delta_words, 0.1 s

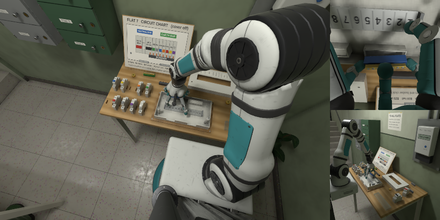R 64 703 430, 1 100 7, -44 -6 90, 109, tips 0 -118 127, 58 -19 150, 28 39 147, 13 -17 93, -47 -11 147. Base. Camera 760, 0 90 44, 100 0 0

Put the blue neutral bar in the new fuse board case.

R right 0 close 15t500500500i497501499m483487495r500500500l514513495 B500500500
